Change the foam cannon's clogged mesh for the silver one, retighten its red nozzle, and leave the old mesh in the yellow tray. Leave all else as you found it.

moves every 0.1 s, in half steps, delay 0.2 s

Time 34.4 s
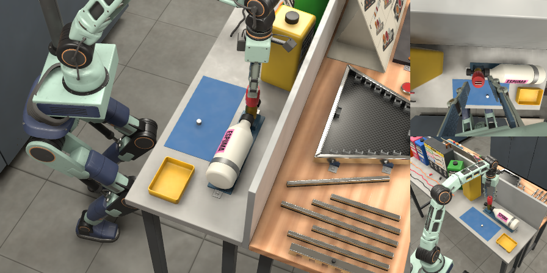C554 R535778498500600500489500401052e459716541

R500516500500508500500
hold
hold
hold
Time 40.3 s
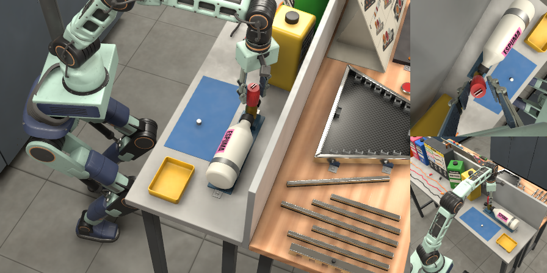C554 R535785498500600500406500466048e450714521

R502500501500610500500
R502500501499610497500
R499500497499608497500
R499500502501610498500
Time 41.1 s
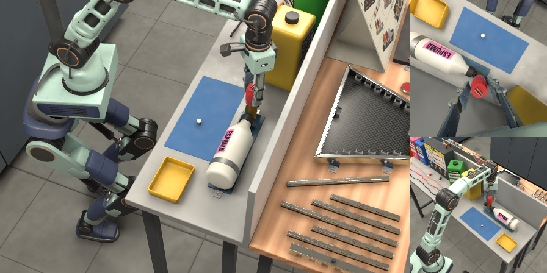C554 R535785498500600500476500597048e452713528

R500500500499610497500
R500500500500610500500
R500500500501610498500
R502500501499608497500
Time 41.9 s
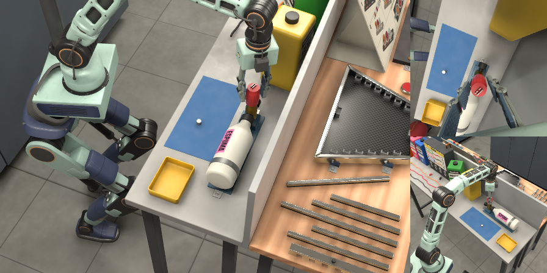C554 R535785498500600500599500514048e455714535

R500500500501608498500
R500500500501606498500
R499500502499610497500
R499500502498608499500
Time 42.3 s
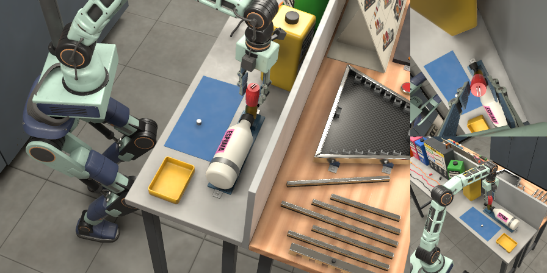C554 R535785498500600500577500436048e457714538

R500500500498610499500
R500500500499602497500
R500500500501564498500
R500500500
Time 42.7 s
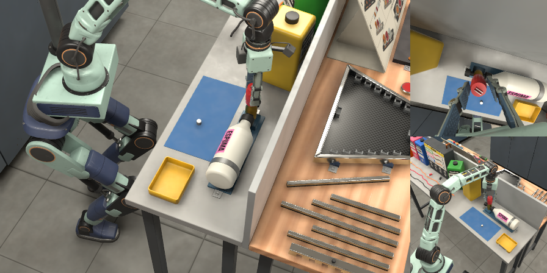C554 R535786498500600500504500400048e458715542

hold
hold
hold
hold
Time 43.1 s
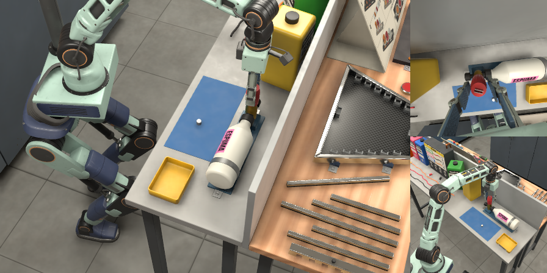C554 R535786498500600500476500403048e459716543

R500500500500494500460
R500500500500482500460
R500500500499446502460
R500498500499410502460
R500498500501392503500
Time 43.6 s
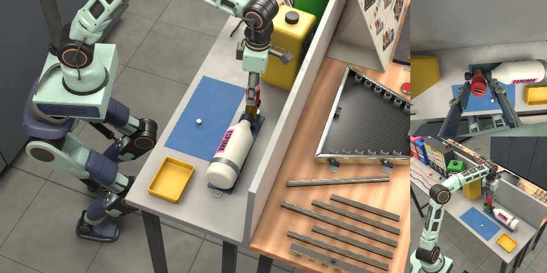C554 R535786498500600500480500402045e459716543

R500498500501390503500
R500498500502392501500
R500498500501390503500
R500498500501390503500
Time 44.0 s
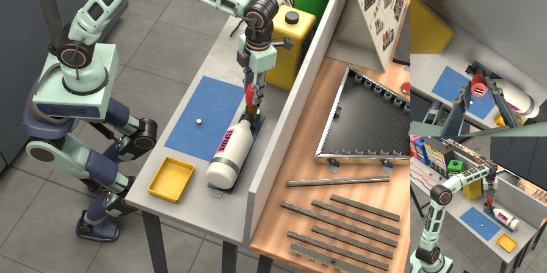C554 R535785498500600499554499416036e457714540

R500498500503392503500
R500500500502392505500
R500500500500390504500
R500500500500392506500
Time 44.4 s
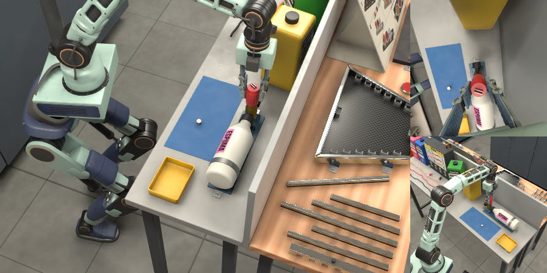C554 R535785498502600500599498484036e454713536

R500500500500392506500
R500500500500390506500
R499500502498388506500
R497500501496392505500
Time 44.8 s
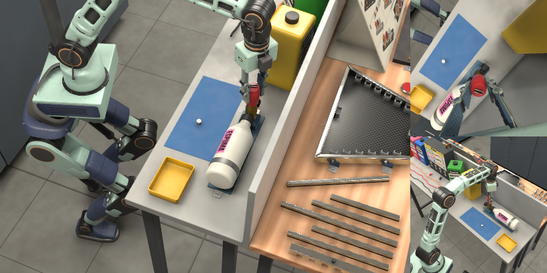C554 R535785498502600501579498562036e453713533

R497500501496390505500
R498500499496390505500
R498500499497390503500
R498500499497390501500
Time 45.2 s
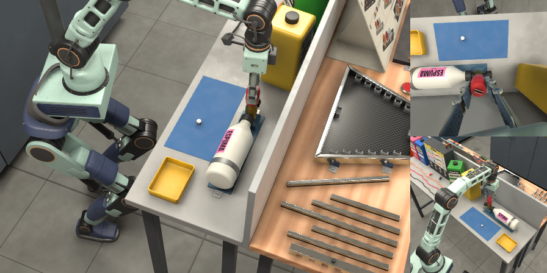C554 R535785498501600502517498599036e452713529

R498500499497390501500
R498500499497392501500
R498500499497392501500
R498500499499392502500
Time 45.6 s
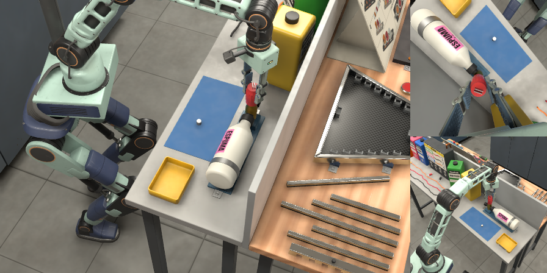C554 R535785499500600501429499571036e452713526

R498500499499390502500
R498500499499392502500
R499500497499390502500
R501500498499390504500
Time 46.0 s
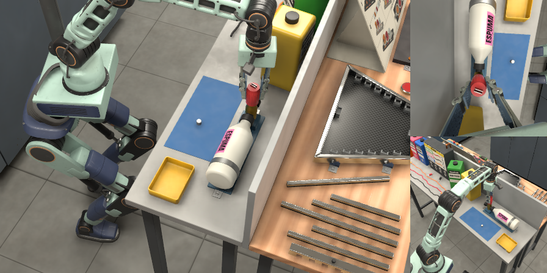C554 R535785499501600500400501496036e450713523

R501500498499398504500
R501500498499436504500
hold
hold
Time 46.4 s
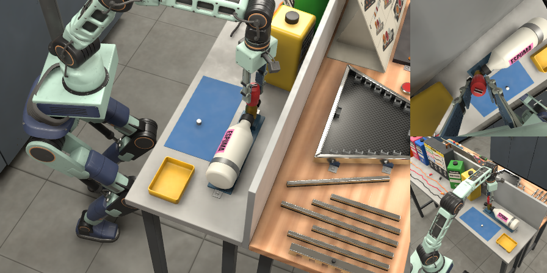C554 R535784499501600500428501430036e449714519

hold
R501500498499506502512
R501500498499518502500
R500500500497554501500
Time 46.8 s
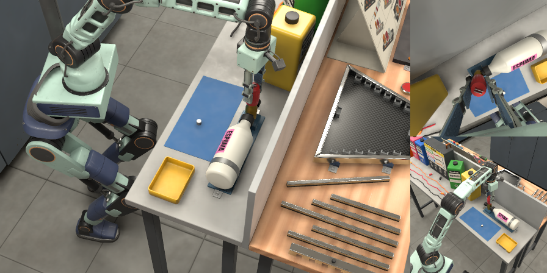C554 R535784499501600501442501418036e449714519

R501500503497592501500
R501500503498608499500
R500500500498608499500
R497498501499610497500
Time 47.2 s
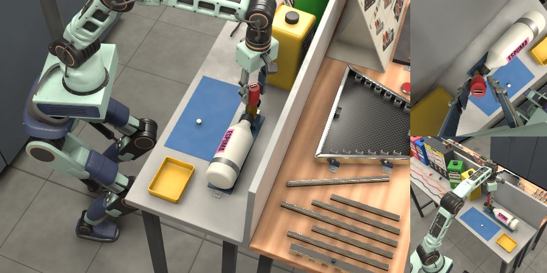C554 R535784498500600500421500439048e450714521

R500500500499608497500
R500500500501608498500
R502500501501610498500
R500498500498612499500
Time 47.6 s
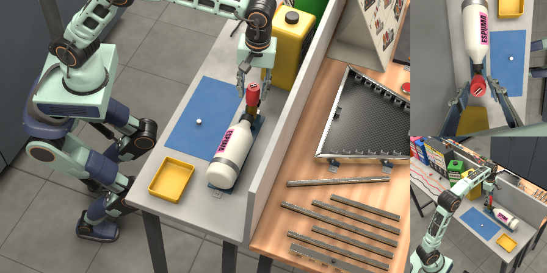C554 R535784498500600500404500527048e450713524

R500500500498610499500
R500500500499610497500
R500500500499610497500
R500500500501608498500
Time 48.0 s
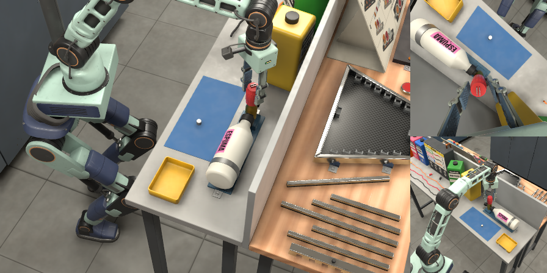C554 R535785499500600500456500590048e452713528

R501500498501608498500
R500500500498610499500
R499500502498608499500
R500500500499608497500
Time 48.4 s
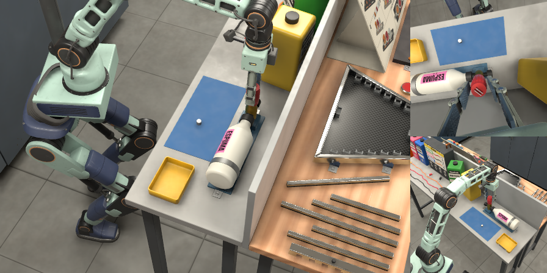C554 R535785498500600500538500592048e453713531

R501500498501610498500
R500500500501608498500
R500500500499610497500
R499500502498608499500
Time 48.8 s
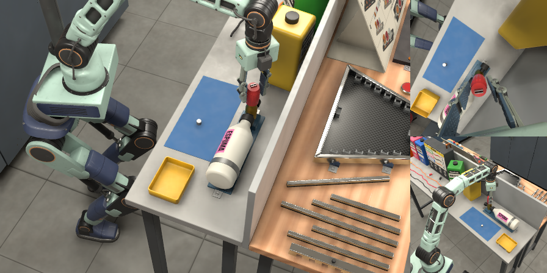C554 R535785498500600500594500535048e455714534

R500500500500610500500
R500500500501608498500
R498500499499608497500
R500500500498608499500
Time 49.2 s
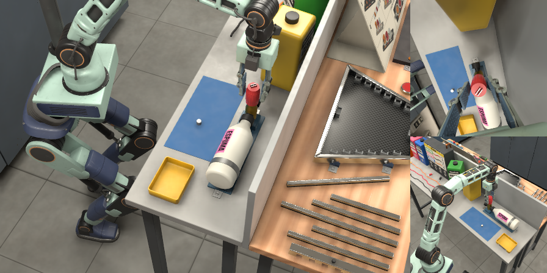C554 R535785498500600500588500453048e456714537

R502500501498608499500
R500500500499608497500
R498500499499602497500
R500500500500562500500
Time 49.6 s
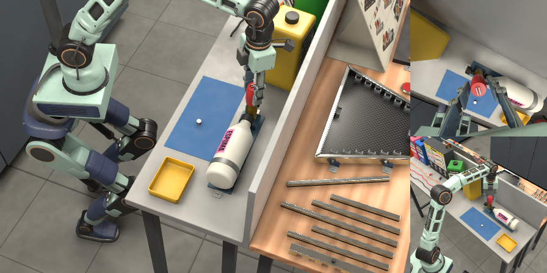C554 R535785498500600500525500403048e458715541

R502500501500522500500
hold
hold
hold
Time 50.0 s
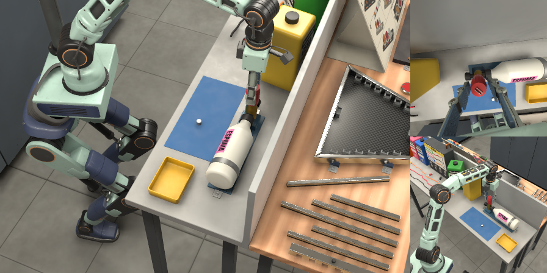C554 R535785498500600500476500403048e459716543

hold
R500500500500494500460
R500500500500482500460
R500500500500446500460
R500498500499410502460
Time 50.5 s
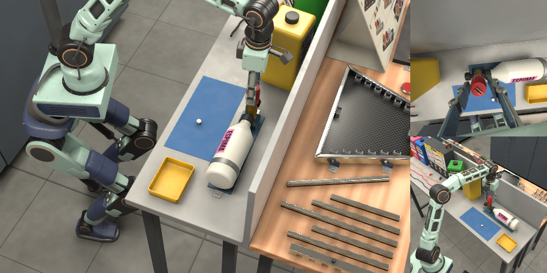C554 R535785498500600500478500403048e459716543

R500498500501394503500
R500498500501390503500
R500498500501390503500
R500498500501390503500
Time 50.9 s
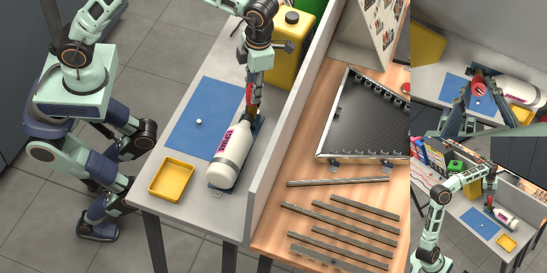C554 R535785498500600500525500403037e458715540

R500498500501390503500
R500500500500390504500
R500500500500392504500
R500500500500390506500
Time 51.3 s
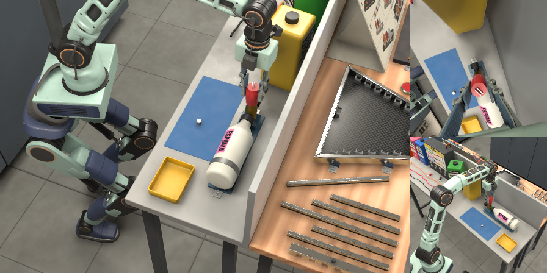C554 R535785498501600499589499454036e455713537

R500500500500388506500
R500500500500392506500
R500500500498392506500
R500500500498390506500
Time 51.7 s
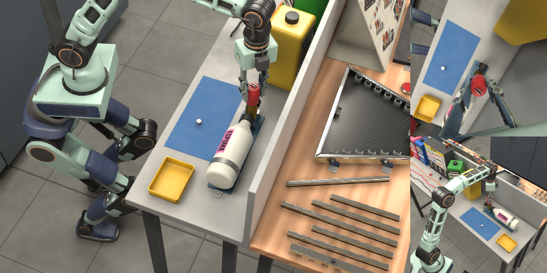C554 R535784498502600500589498545036e453712534

R500500500496390505500
R500500500496390505500
R500500500496388505500
R498500499495390502500
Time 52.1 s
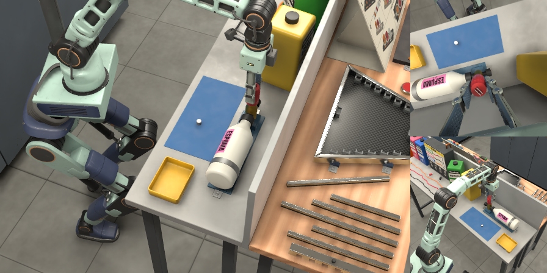C554 R535784498501600502527498596036e452713530

R498500499497392501500
R498500499497390501500
R498500499498392499500
R498500499500390500500
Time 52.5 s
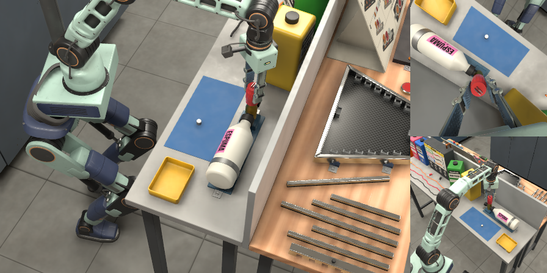C554 R535784499500600501446499584036e452714527

R498500499500390500500
R498500499499390502500
R500500500501392503500
R500500500501392503500
